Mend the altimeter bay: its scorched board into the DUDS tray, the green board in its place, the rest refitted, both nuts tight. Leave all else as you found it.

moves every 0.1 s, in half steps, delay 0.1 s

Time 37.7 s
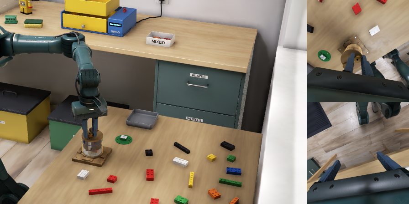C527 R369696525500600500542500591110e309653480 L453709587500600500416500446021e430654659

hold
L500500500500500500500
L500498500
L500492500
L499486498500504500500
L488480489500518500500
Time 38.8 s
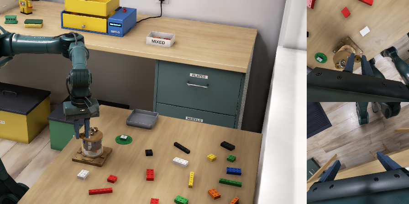C527 R369696525500600500542500591110e309653480 L444710579500600500402500478021e429656652

L466580468500568500500
L478582479500564500500
L488570489498556501500
L495554497498544501500
L497536500500526500500
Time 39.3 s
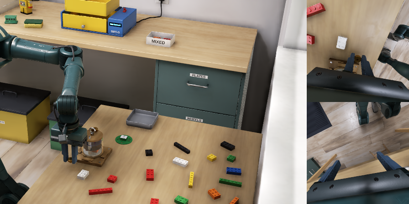C527 R369696525500600500542500591110e309653480 L438729573500600500406500534021e428665647

L500522500
L500510500
hold
hold
L501504502500500500510
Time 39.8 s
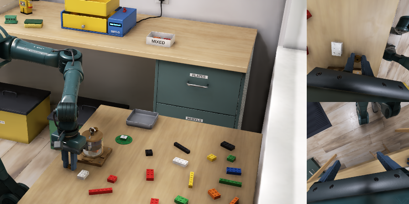C527 R369696525500600500542500591110e309653480 L437733573500600500409500542021e428667647

L501504502500500500506
hold
L500498500
L500492500
L500478500
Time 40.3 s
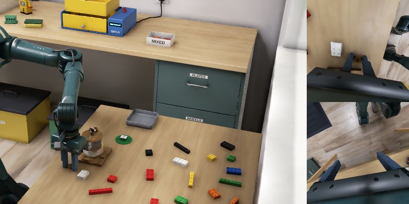C527 R369696525500600500542500591110e309654480 L437733573500600500409500542027e428667647

L503456503500504500500
L508432509500512500500
L517416525500522500500
L530408543500528500500
L539412558500532500500
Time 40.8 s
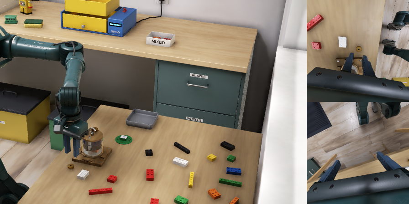C527 R369696524500600500542500591110e309653480 L441715578500600500416500554027e429658653

L547420568501534502500
L552436574501534502500
L557454580500534500500
L548482572500532500500
L533510550503526500500e496498537
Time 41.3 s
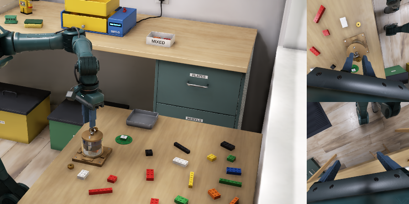C527 R369696525500600500542500591110e309654480 L454701597500600499436501577027e429652669

L519520526503518500500
L508512509
hold
hold
hold
L499506498
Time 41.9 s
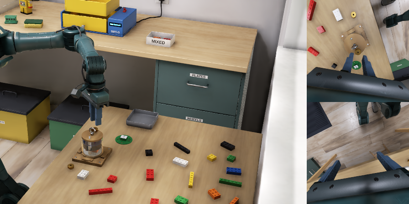C527 R369696525500600500542500591110e309654480 L457703601500600500443500582027e429652671

L499512498
L500522500
L500528500
L500530500
L500528500
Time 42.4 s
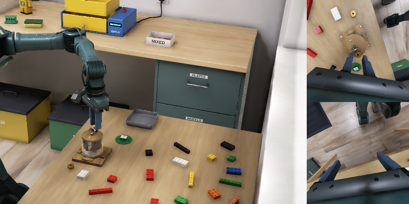C527 R369696525500600500542500591110e309654480 L456709601500600500442500582027e429655671

L500518500
hold
hold
L500498500498500501473
hold
L500500500
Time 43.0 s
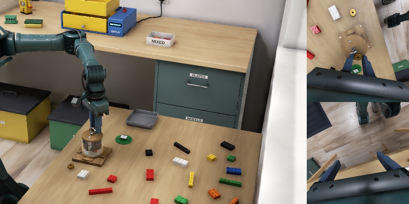C527 R369696525500600500542500591110e309654480 L456711601500600500442500582022e429656671

hold
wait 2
L498500501500456497500
L497500503500412497500
L497500503500392500500
L497500503500390500500
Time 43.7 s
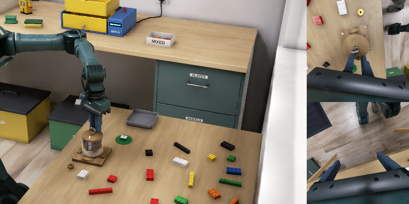C527 R369696525500600500542500591110e309654480 L456711601500600500415500553021e429656672

L496500501500390500500
L496500501499390498500
L494500499499392498500e500490500
L494500499500398500500
L497502500500436500500
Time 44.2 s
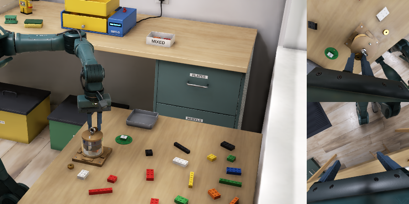C527 R369696525500600500542500591110e309654480 L455711601500600500409500458021e429655672

L497502500500484500510
L500502500501544502504
L503502500501594502500
L506500501500618500500
L506500501500622500500
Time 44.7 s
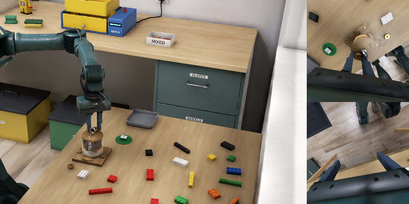C527 R369696525500600500542500591110e309654480 L455711601500600500402500482025e429656672

L504498499500622500500
L505498496500622500500
L505500496500622500500
L503500497501614502500
L502500499501574502500
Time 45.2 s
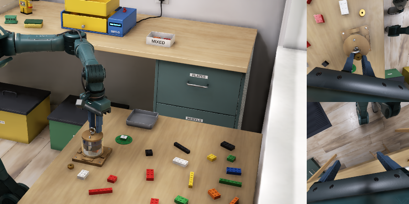C527 R369696525500600500542500591110e309654480 L457711600500600500440501580025e429657671

L500500500500520500476
L498500501500456500500e500492500
L497500503500406500500
L495500504500382500500
L495500504500378500500
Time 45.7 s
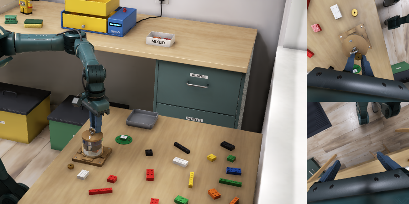C527 R369696524500600500542500591110e309653480 L456711601500600500423500564021e429656671

L494500502500378500500
L496500501500378500500
L494500499500376500500
L494500499500384500500e500490497
L497500500500428500500
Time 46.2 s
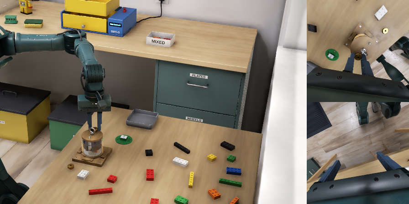C527 R369696525500600500542500591110e309654480 L455711601500600500409500459021e429655672

L498500501500480500510
L501500502501544502505
L501500502503594500500
L504500502503618500500
L504500502500622500500
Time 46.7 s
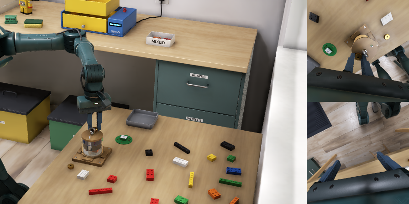C527 R369696524500600500542500591110e309654480 L455711601500600500402500482021e429655672

L504500499501622502500
L503500497501622502500
L503500495500624500500
L503500497500614500500
L502500499500572500500
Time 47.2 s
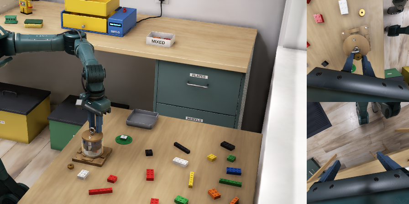C527 R369696525500600500542500591110e309654480 L456711600500600500448500585026e429656671

L502500499501520502475
L500500503500456500500
L498500504500406500500e500494503
L497500503499382498500
L497500503500378500500
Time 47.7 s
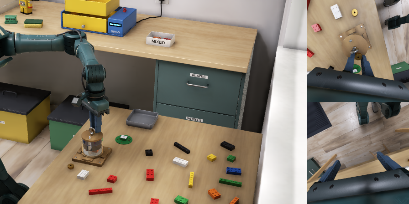C527 R369696525500600500542500591110e309653480 L456711601500600500423500564021e429656671

L496500501500378500500
L496500501500378500500
L494500499499378498500e500492500
L494500499499386498500
L497500500500426500500
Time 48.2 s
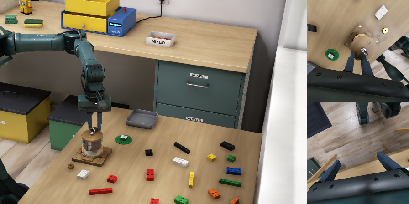C527 R369696525500600500542500591110e309654480 L455711601500600500408500460021e429655672

L498500501500480500510
L501500502502544499505
L503500500502594499500
L504500499501618502500
L506500501501622502500
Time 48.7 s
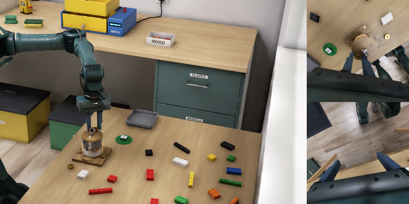C527 R369696525500600500542500591110e309654480 L455711601501600500402501482026e429656672

L504500499500622500500
L504500499500622500500
L503500497501622502500e501494494
L503500497501614502500
L502500496500574500500
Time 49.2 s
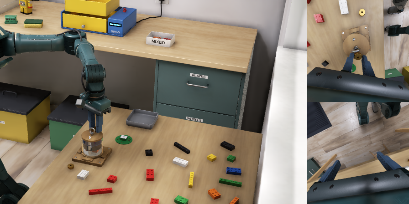C527 R369696525500600500542500591110e309653480 L456711601500600500440500580026e429655671

L502500499500520500475
L498500501500456500500
L497500503500406500500
L495500504499382498500
L495500504499378498500
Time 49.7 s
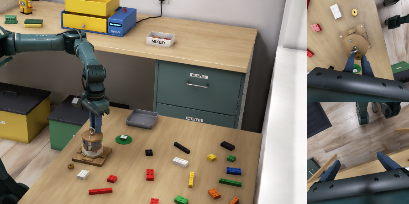C527 R369696525500600500542500591110e309653480 L456711601500600500423500564021e429656671

L496500501500376500500
L496500501500376500500
L494500499500378500500e500492497
L494500499499386498500
L497500500500428500500
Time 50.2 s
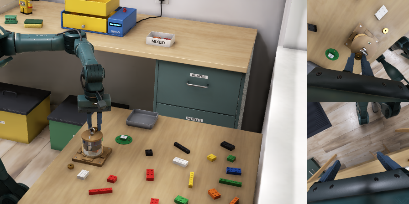C527 R369696525500600500542500591110e309654480 L455711601500600500413500451021e429655672

L500500500500472500500
L500500500
hold
L500500500500508500510
L501500502500550500504
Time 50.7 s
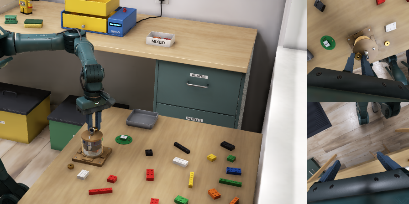C527 R369696525500600500542500591110e309654480 L455711601500600500419500441021e429655672

L504500502500594500500
L506500501500618500500
L506500501500622500500
L504500499500622500500
L503500497500622500500
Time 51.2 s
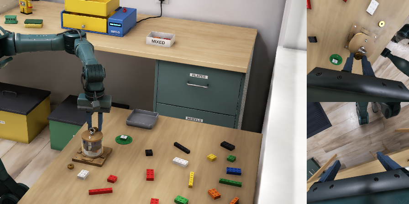C527 R369696525500600500542500591110e309654480 L456711601500600500404500526025e429656672

L503500497500622500500e500496497
L503500497501614502500
L503500497500572500500
L500500497500520500475
L498500501500456500500
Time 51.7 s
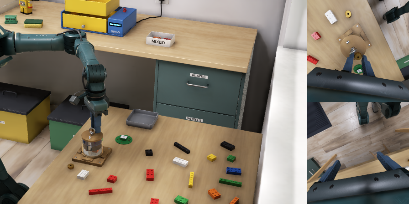C527 R369696525500600500542500591110e309653480 L457711600500600500457500590022e429656671

L497500503500406500500
L495500504500382500500
L495500504500378500500
L494500502500378500500
L496500501500378500500e500494500
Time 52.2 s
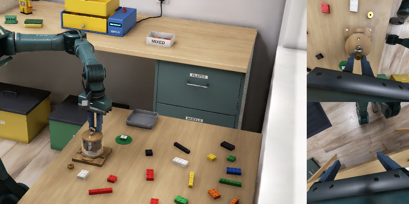C527 R369696524500600500542500591110e309653480 L456711601500600500403500525021e429656672

L494500499500378500500
L494500499500386500500
L497500500500426500500
L499500498500480500510
L501500502502544499504
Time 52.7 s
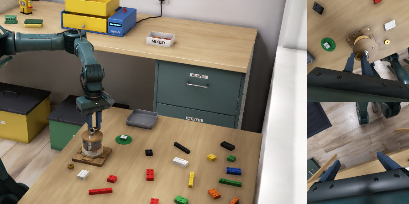C527 R369696524500600500542500591110e309653480 L455711601500600499419500441021e429656672

L503500500503594500500
L506498501501618502500
L506500501501622502500
L504500502500622500500e500496500
L503500497500622500500
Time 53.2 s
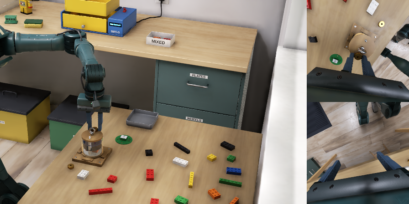C527 R369696525500600500542500591110e309653480 L456711601500600500403500526025e429656672

L505498496500622500500
L503500495501614502500
L502500499501574502500
L500500500500520500475
L500500503500456500500
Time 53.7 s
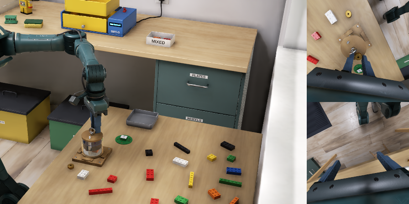C527 R369696524500600500542500591110e309653480 L457711600500600500458500591024e429656671

L498500504500406500500
L495500504500382500500
L495500504499378498500e499494506
L494500502499378498500
L496500501500378500500
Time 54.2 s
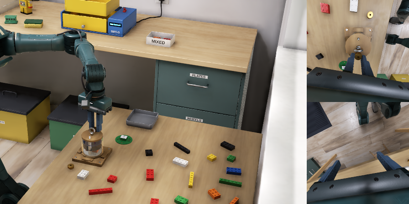C527 R369696525500600500542500591110e309653480 L456711601500600500403500525021e429655672

L494502499500378500500
L496502498500386500500
L497502500500426500500
L500502500500478500510
L501502502502544499505e500494497
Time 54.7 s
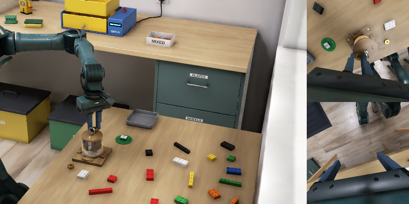C527 R369696525500600500542500591110e309653480 L455711601500600500419500441022e429656672

L503500500502594499500
L504498499500618500500
L506498501498622501500
L506500501501622502500
L504500499500622500500
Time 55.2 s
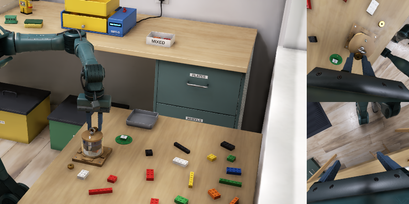C527 R369696525500600500542500591110e309653480 L456711601500600500403500526026e429656672

L503500495500622500500
L503500497500614500500
L502500499501574502500
L500500500500520500475
L500500500500456500500e500492497
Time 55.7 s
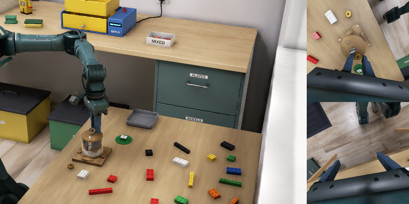C527 R369696525500600500542500591110e309653480 L457711601500600500458500591026e429657671

L497500503500406500500
L495500504500382500500
L495500504500378500500
L496500501500378500500
L496500501500378500500
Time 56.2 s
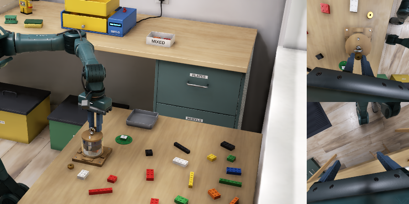C527 R369696525500600500542500591110e309654480 L456711601500600500403500525021e429656672

L494500499500378500500
L494500499502386499500e500492497
L497500500502426499500
L498500501500480500510
L501500502500544500504
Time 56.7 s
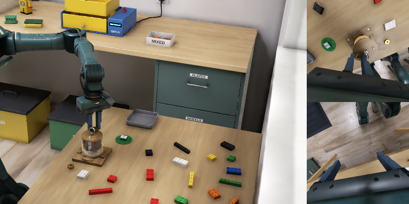C527 R369696524500600500542500591110e309653480 L455711601500600500419500442021e429655672

L503500500500594500500
L504500499500618500500
L506500501500622500500
L504498499500622500500
L504500499501622502500
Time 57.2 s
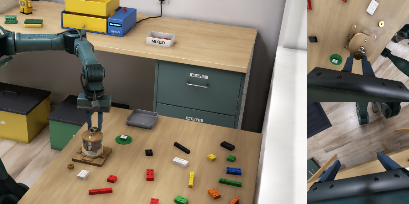C527 R369696525500600500542500591110e309653480 L456711601500600500403500526025e429656672

L503500497501622502500
L503500497500614500500
L503500497500574500500
L502500499500520500475e500494497
L498500501500454500500
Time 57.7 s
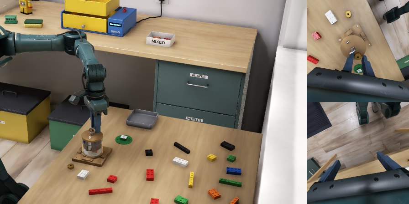C527 R369696525500600500542500591110e309653480 L457711600500600500457500590024e429656671

L497500503500406500500
L495500504500382500500
L495500504500378500500
L494500502500378500500
L496500501500378500500e500494500
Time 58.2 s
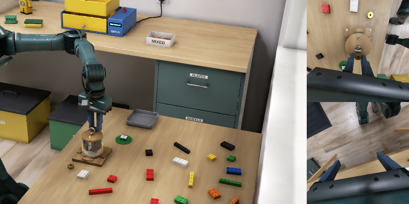C527 R369696525500600500542500591110e309653480 L456711601500600500401500514021e429656672

L494500499500378500500
L494500499500386500500
L497500500500426500500
hold
hold
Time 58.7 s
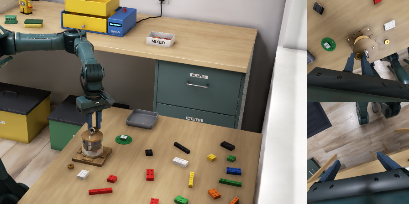C527 R369696524500600500542500591110e309653480 L455711601500600499419500441021e429655672

hold
L501500502502548499510
L503500500502598499504
L503500500501622502500
L506500501501622502500
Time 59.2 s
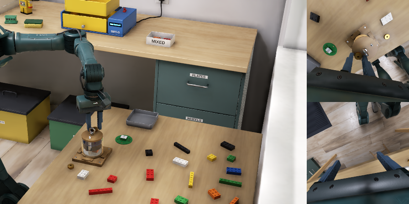C527 R369696525500600500542500591110e309653480 L455710601500600500402500482025e429656672

L504500499500622500500e500496497
L504500499500622500500
L503500497500622500500
L505500496500614500500
L502500496500574500500
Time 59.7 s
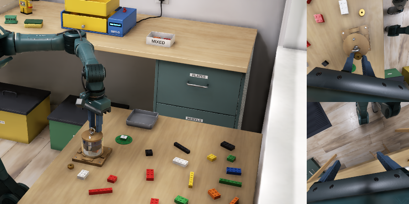C527 R369696525500600500542500591110e309653480 L456711601500600500440501580025e429656671

L500500500501520502475
L498500501500456500500
L498500504500406500500
L495500504500382500500
L495500504500378500500e500494503
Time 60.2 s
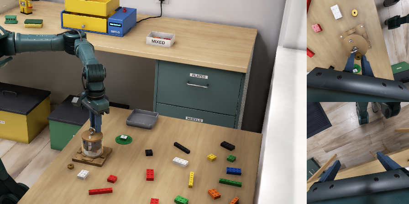C527 R369696525500600500542500591110e309653480 L456710601500600500423500564021e429656671

L494500502500378500500
L496500501500376500500
L494500499500376500500
L494500499500386500500
L497500500500428500500
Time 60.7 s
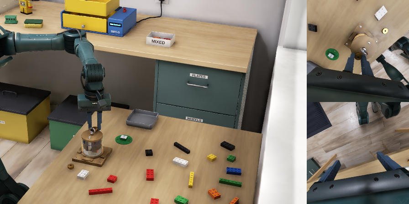C527 R369696525500600500542500591110e309653480 L455710601500600500413500451021e429656672

L498500501500480500510
L501500502503544500504e501494494
L503500500503594500500
L504500499500618500500
L506500501498622501500
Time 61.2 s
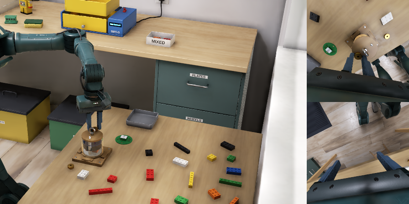C527 R369696524500600500542500591110e309654480 L455710601500600500402500482025e429655672

L506500501500622500500
L504500499500622500500
L502500496501622502500
L503500495501614502500
L503500497500574500500
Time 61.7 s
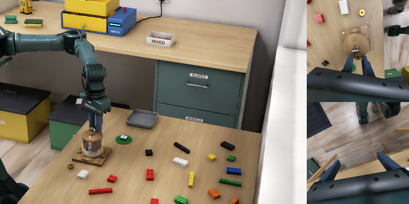C527 R369696525500600500542500591110e309654480 L456710600500600500448500585025e429656671

L500500500500520500476e500496500
L498500501500456500500
L497500503500406500500
L495500504499382498500
L495500504499378498500e499494506
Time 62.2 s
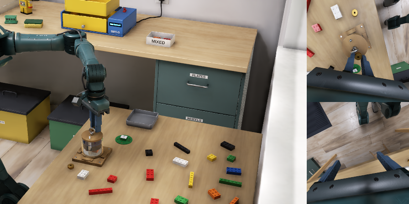C527 R369696525500600500542500591110e309653480 L456710601500600500423500564021e429656672

L496500501500378500500
L496500501500378500500
L494500499500378500500
L494500499500386500500
L497500500500426500500
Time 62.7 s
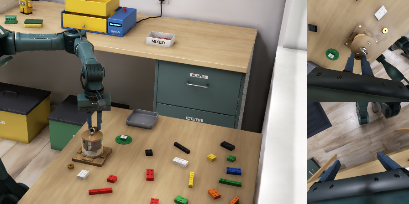C527 R369696525500600500542500591110e309653480 L455710601500600500413500451021e429656672

L498500501500480500510
L501500502500544500505
L504500502503594500500e501494494
L506500501503618500500
L504500499500622500500
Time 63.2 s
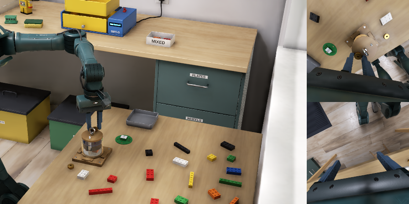C527 R369696525500600500542500591110e309653480 L455710601500600501402500482026e429655672

L504500499498622501500
L504500499500622500500
L505500496501622502500
L502500496501614502500
L502500499500574500500
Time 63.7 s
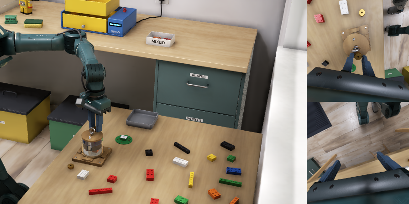C527 R369696524500600500542500591110e309653480 L457710600500600500448500585026e429656671

L500500500500520500475
L500500500500454500500
L498500501500406500500e498490504
L497500503499382498500
L495500504499378498500
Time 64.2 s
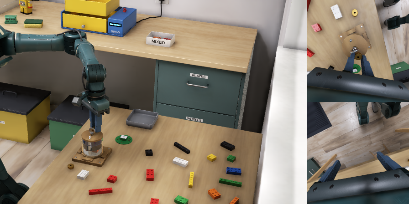C527 R369696525500600500542500591110e309654480 L456710601500600500423500564021e429655671

L494500502500378500500
L496500501500378500500
L494500499500378500500
L494500499500386500500
L497500500502426499500
